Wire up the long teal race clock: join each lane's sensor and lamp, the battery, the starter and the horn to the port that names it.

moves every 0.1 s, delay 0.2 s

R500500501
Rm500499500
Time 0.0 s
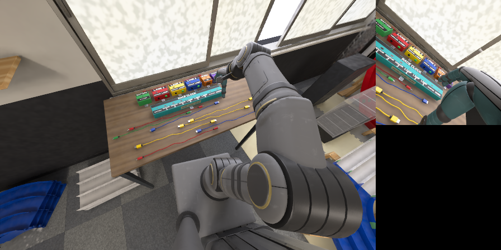C558 R534594357500600500479500598081t513490603i518589604m503590605e533546254

Ri498500500m500484499
Ri496500500m500463488
Ri496500500m501453468
Ri497500500m502465463
Rm501485474
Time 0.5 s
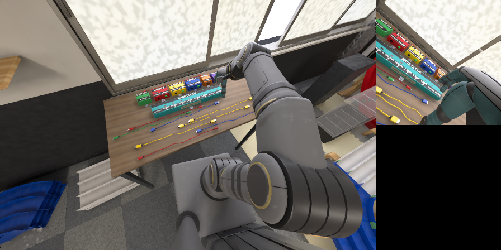C558 R534594357500600500479500598073t513490603i515589604m503561599e532546254

hold
Rm500499495
Rm500500496
R501503501
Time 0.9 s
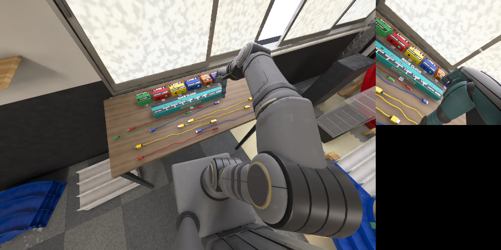C558 R534594357500600500479500598061t513490603i513589604m505537566e532546254

R501510501e500509500
R500519501e500518500
R500526501e500526500
R500528501e500528500
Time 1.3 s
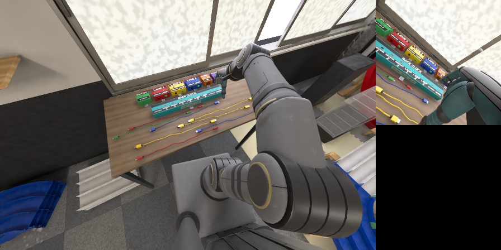C558 R534595357500600500479500598061t513489603i513589604m505537563e533545254

R501525501e500528500
R500517501e500521500
hold
hold
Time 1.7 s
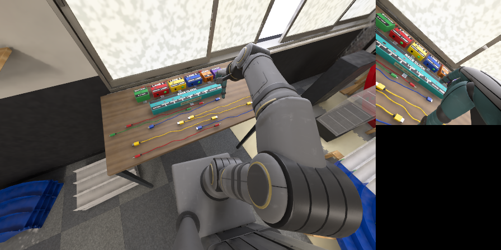C558 R534595357500600500479500598061t513489603i513589604m505537563e533545254

hold
hold
B503494503
B509483509
R503501502 B517471517
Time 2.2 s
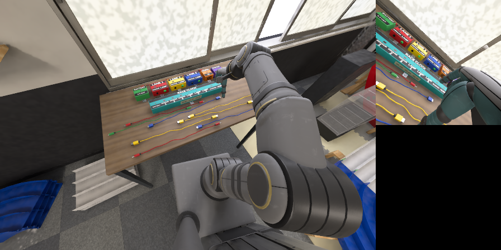C558 R534594357500600500479500598061t513489603i513589604m505537563e533546254

B523461523
B528452527
B531446530
B533443532
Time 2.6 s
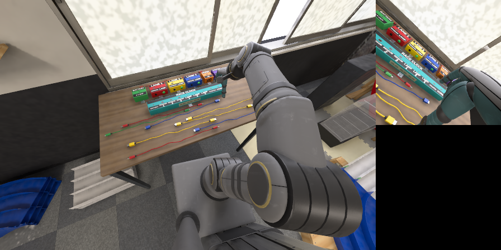C558 R534594357500600500479500598061t513489603i513589604m505537563e533546255

B533444533
B532446531
B529452528
B524460523
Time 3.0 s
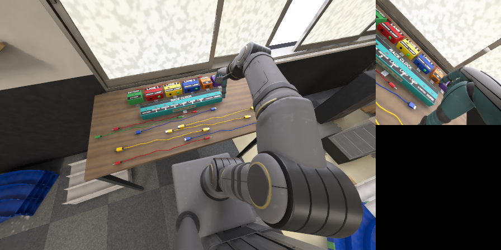C558 R534594357500600500479500598061t513489603i513589604m505537563e532546254

B517470517
B510482510
hold
hold
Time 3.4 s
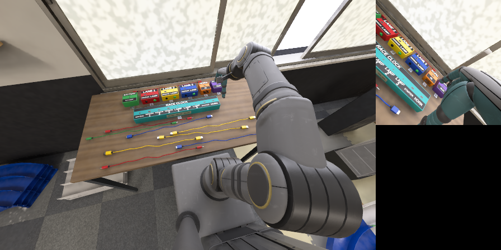C558 R534594357500600500479500598061t513489603i513589604m505537563e532546254

hold
hold
hold
hold
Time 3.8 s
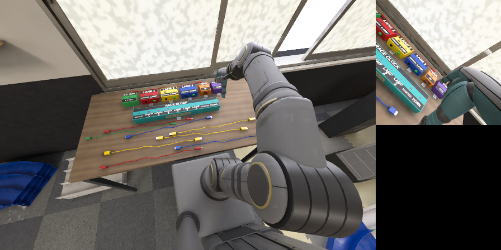C558 R534594357500600500479500598061t513489603i513589604m505537563e533546254

R499506514500500498500t500502500i500499500
R497513528501499495500t500507501i500494501
R495522547502499491500t500512501i500488501
R494528557503498489500t500515501i500485501
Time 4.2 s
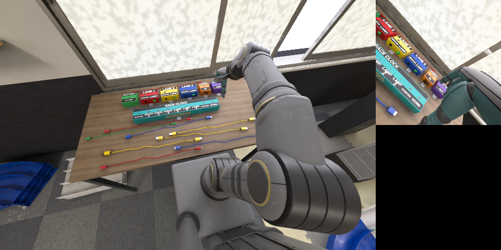C558 R534595359501600500479500598059t513491604i513588604m505537563e532546255

R493533564503498488500t500513500i500487500
R493536566504497487500t500512500i500488500
R493537566504496487500t500513500i500488500
R493537566505495487500t500502500i500497500
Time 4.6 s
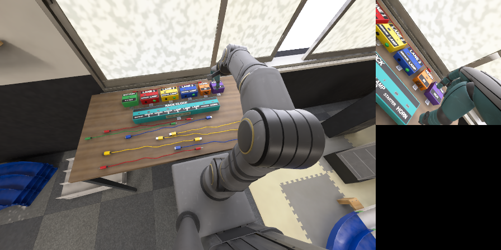C558 R532604377514599502477501597034t513507605i513571605m505537563e532544272

R493537566505495488500t501511499i501490499m500500498
R493538566505494488500t500499500i500498500m501500500
R493538565505493488500t500503500i500496500
R494538564505492487500t500506499i500494499m500500501
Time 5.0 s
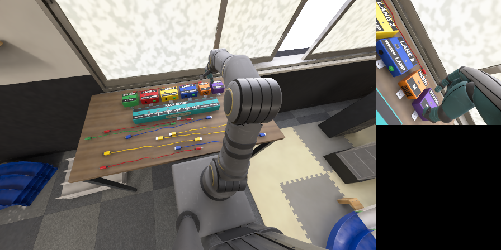C558 R531617400528596507472501596019t513517604i514560605m505537562e530548294

R493537563506492488500t502524493i503477492m500500498
R494536561506492488500t500501500i499500500m499500500
R494533558506491489500t499495501i498508502
R495531553506491490500t499490503m500500501
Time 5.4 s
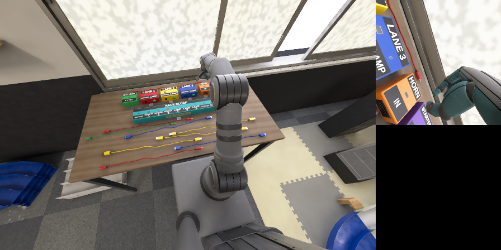C558 R529629421540591514464501593000t514530602i515546602m505537561e527561314

R496526545505492492500
R497520535504494493500
R499512522
hold
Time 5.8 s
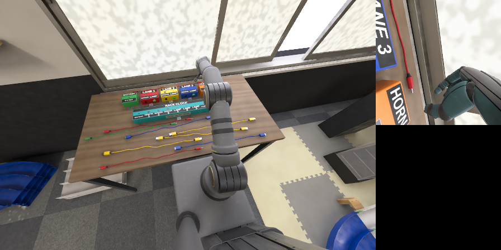C558 R527640439548585523455501589015t513521604i513558605m505537562e525579328

hold
hold
R500499500501500500500
hold
hold
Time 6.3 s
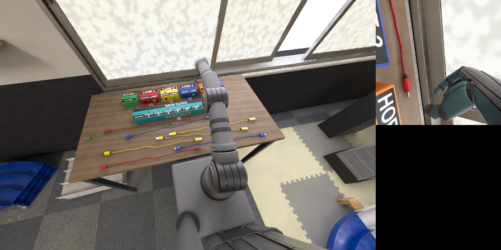C558 R527642443550583525454501589015t513520605i513558605m505537562e525588332

R496506499500503500500i500499500
R491513497500507500500
R487521496500510500500
R485524495500511500500
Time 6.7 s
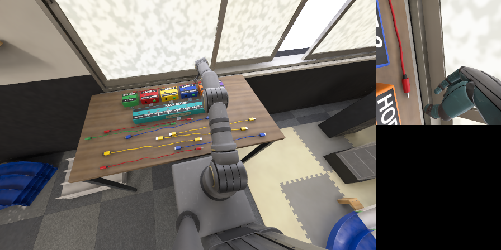C558 R527642443550583525454500589015t513520605i513558605m505537562e524587332

R487524496500510500500
R489521497
R493517498501504499500
R497512499
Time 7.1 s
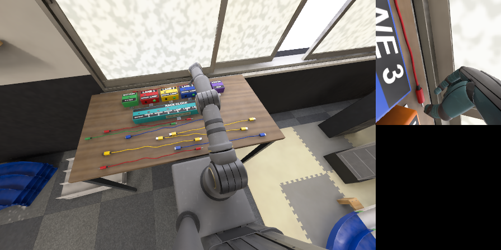C558 R522650441552583519465500594015t513520605i513558605m505537562e518592332

R498507499
hold
hold
Rt501503500i500498500
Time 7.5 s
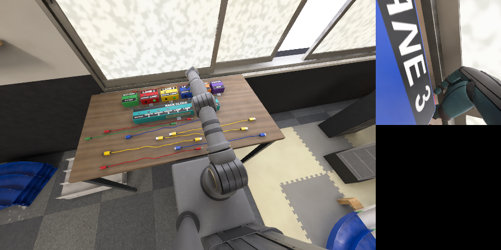C558 R520654441554582518469500595015t512520605i513558605m505537562e516595333

Rt501506500i500496500
Ri500495500
Rt501506500i500495500
Rt501506500i501495500
Rt501505500i501494500
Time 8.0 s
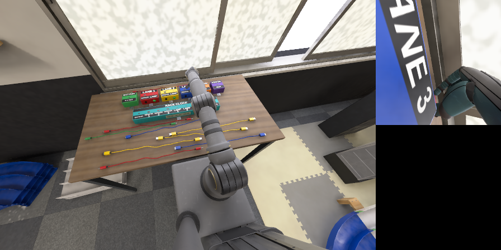C558 R520654441554582518469500595009t512524605i512555605m505537562e515595333

Rt501506500i501493500
Rt501506500i501493500
Rt501503499i501494498
Rt501508497i502490496m500500499
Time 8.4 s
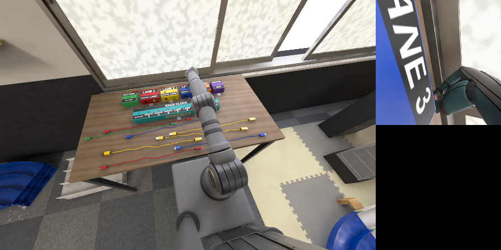C558 R520654441554582518468499595003t512529605i513552607m505537562e515595333

Rt502513495i503485494m500500497
Rt502516494i503484494
R501500500m500500497
R501490499m500500497
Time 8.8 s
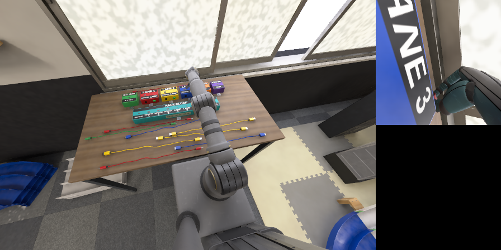C558 R520654441554582518469499595001t513530605i513550606m505537561e515595333

R501478499
R501467500t501512496i501486495m500500497
R501463500t501508497i501490497
R501462500t501507498i501492498m500500498
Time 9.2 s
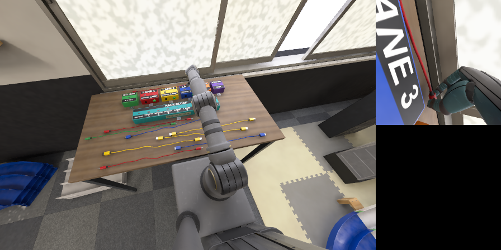C558 R520650441554582518468500595001t513530605i514550606m505537557e516594332

R501464500m500500498
R501475500
R500487500
hold
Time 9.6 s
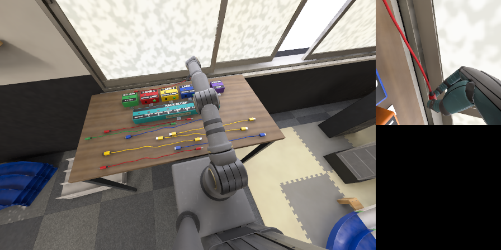C558 R520638441554582518468500595002t513529605i513550606m505537555e517589331

hold
hold
hold
R494490491500493500500
R486479481500485500500t501507498i501493498m500500501
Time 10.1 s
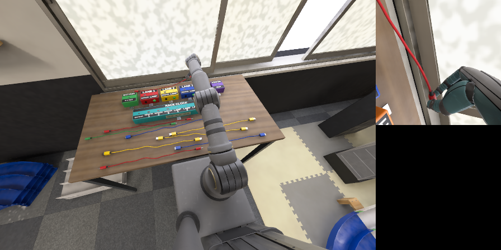C558 R520636441554582518468500595002t513529605i513550606m505537554e517588331

R476464467500475499500i501494498
R469456458501469498500t501508498i501493498
R465451454502465497500i501492497
R462448454503464497500t501509497
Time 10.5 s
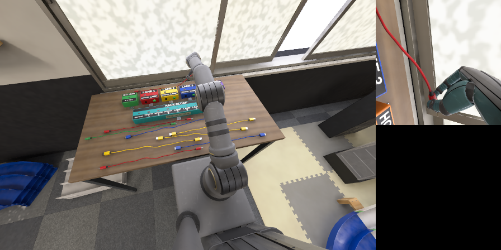C558 R515629434550582528451500587002t513529605i513550606m505537555e518576325

R461447455504464496500t501510497i501491497m500501499
R461446458506465495500t501511496i501490497m500501498
R460446460509467494500i502490497
R459445464511468494500t501510497
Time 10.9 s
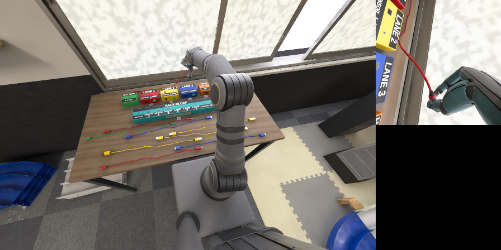C558 R502612420537578550420500560002t513530605i513550606m505538555e527558311

R457445467514470494500
R456445471518472495500
R455446476522475496500
R455446480525478497500
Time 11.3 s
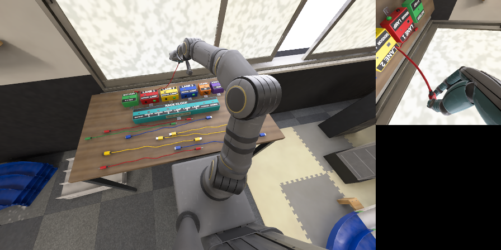C558 R487593408521567571404500527002t513530605i514550606m506538553e534550299

R455447485528481498500
R454448489531483500500
R454450493533486501500
R455452497534488503500
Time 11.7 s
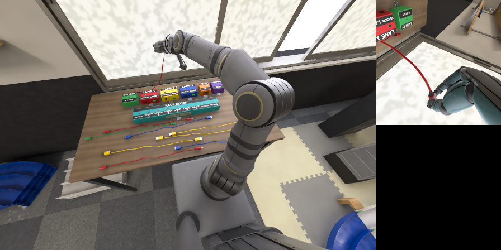C558 R471574402502542591400500502002t513530605i514550606m506538553e537548294

R455454500535490504500
R456456503536491505500
R457459504535493505500
R460462505534494506500
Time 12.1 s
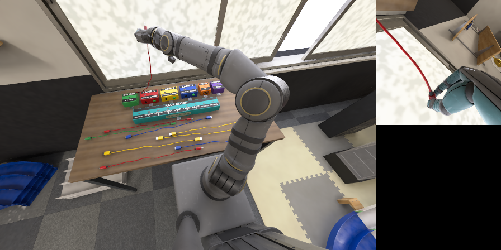C558 R454556401488504599401500488002t513530605i514550606m506538553e540551299

R466465505530495506500
R474466505524496505500
R485466503517498503500
R495465501511499502500
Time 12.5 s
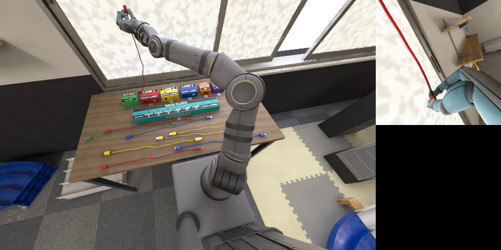C558 R441542402483466592402500481002t513530605i514550606m506538553e538559313

R502464498
R507463497t501507498i500492498
R511465495t501505499i500494499m500499501
R516468493m500499502
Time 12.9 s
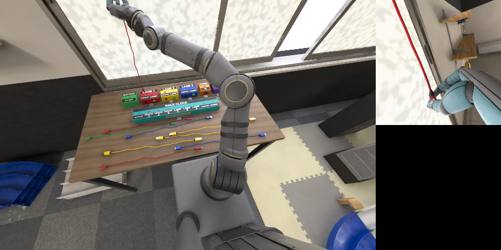C558 R439530402482454587402500480002t513530605i514550606m506538553e534564317

R523476491i501494498m500499503
R531483489t501506498
R538491486
R543495483
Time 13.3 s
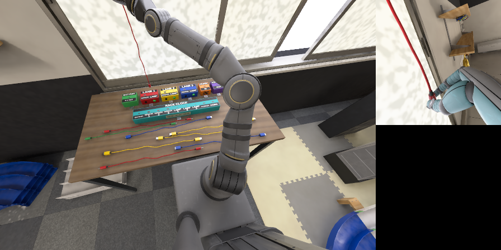C558 R445519399482454587402500480002t513529605i513550606m506537556e535561315

R545498481t501507498i501494498e546501484
R546500481i501493498e546505484
R547501481t501508498i501492498m500500499e545508484
R547501481t501509497i501491497e543510481
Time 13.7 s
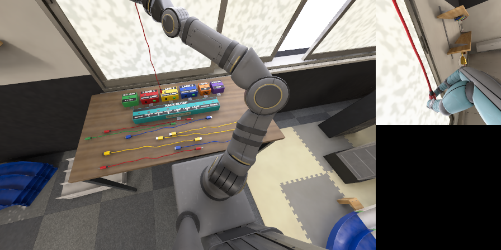C558 R458518393482454587402500480002t513529605i513550606m506537556e548559309

R547500481t501510497i502490497m500501498e542513481
R547500481e540516481
R547500481m500501498e539519481
R547500481e537521481
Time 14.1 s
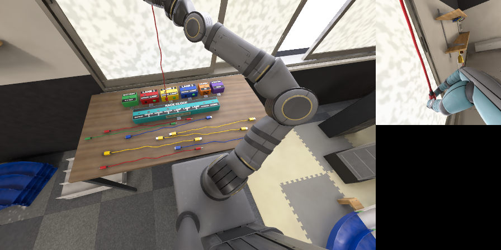C558 R474518387482454587402500480002t513529605i513550606m506537555e563562302

R547501481
R548500481
R548501482
R548501482
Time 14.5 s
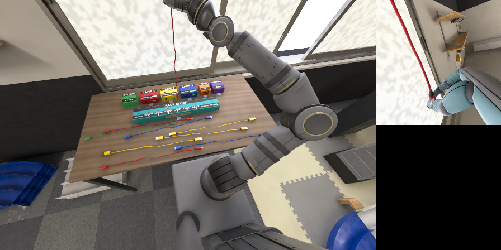C558 R490519380482454587402500480002t513530605i514550606m506538553e576568296

R547501482e526533486
R547501482e523534487
R547501482e521534487
R546501482e518532486
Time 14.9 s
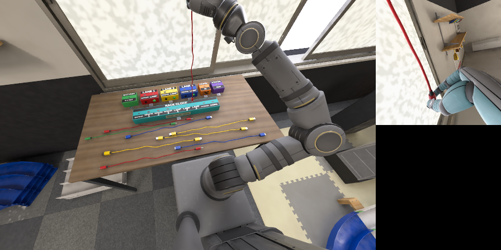C558 R506519373482454587402500480002t513530605i514550606m506538553e585577289

R546500481e515530486
R546501482e512529487
R546500482e510527487
R546501482e509528487
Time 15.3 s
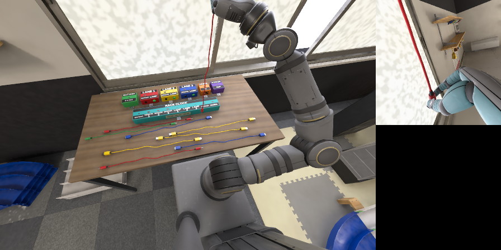C558 R522519366482454587402500480002t513530605i514550606m506538553e592589284

R545501482e507525488
R543503482e506525488
R538508484e505524488
R531515487e504526488
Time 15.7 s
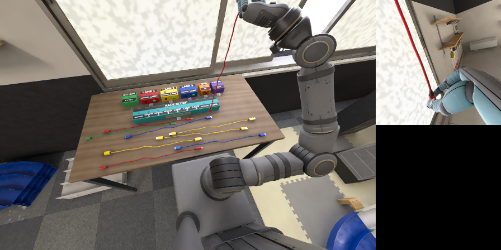C558 R537520360482454587402500480002t513530605i514550606m506538553e595598280

R519526492500499500500e503530490
R507537497
R496548501t501509497i501492497e500534483
R489555503t501510497i501491497e498536481
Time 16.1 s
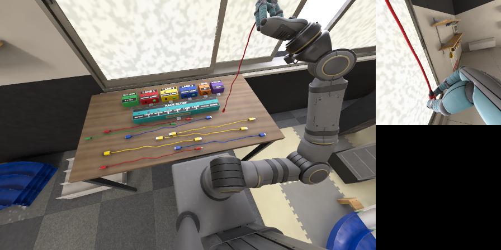C558 R547526355482454587402500480002t513530605i514550606m506538553e597607276

R485559504i501490497e496535478
R483559505e494537481
R484553505e492534486
R487544504
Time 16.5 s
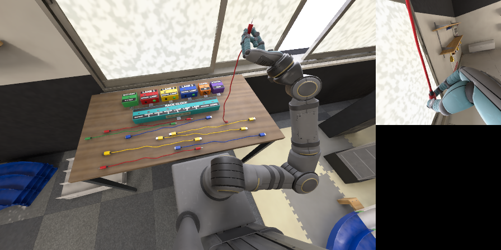C558 R544544356482453587402500480002t513530605i513550606m506538553e596619270

R492527503
R496513502
hold
Rt501507498i501493498
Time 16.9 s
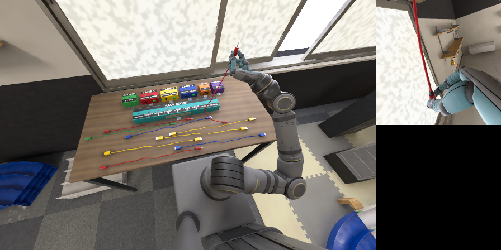C558 R540558357482453587402500479002t513530605i513550606m506538553e593630266

Rt500505499i500495499m500499501
Rm500499502
Rm500499503
Ri501494498
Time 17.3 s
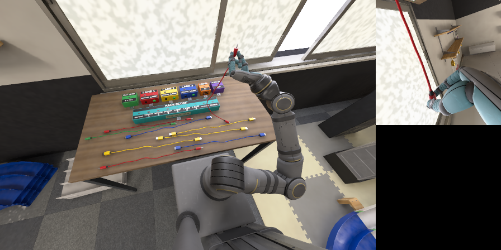C558 R540559357482454587402500479002t513529605i513551606m506537554e593631266

R500500502
hold
hold
hold
